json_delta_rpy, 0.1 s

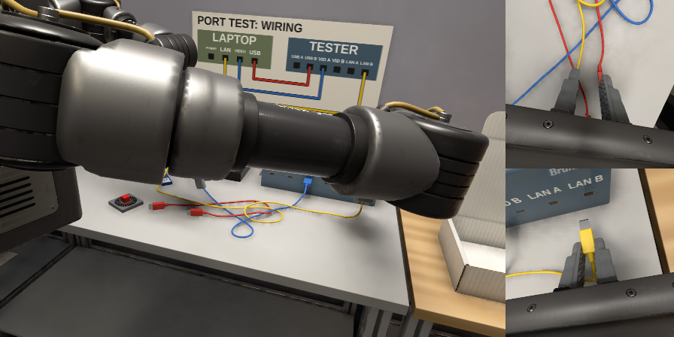R 721 -342 59, 57 21 -80, 35 -94 0, 14. L 495 -37 89, 18 -19 -97, -93 -36 -11, 26. Base. Camera -66 -561 476, 75 52 -42, 59 -81 6

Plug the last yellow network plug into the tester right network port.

{"right": {"position": {"x": 2.3, "y": 0.7, "z": -3.5}, "grip": 0.00}, "left": {"position": {"x": -5.6, "y": 3.1, "z": -2.5}, "rotation": {"roll": 0.4, "pitch": 1.6, "yaw": 3.5}}}
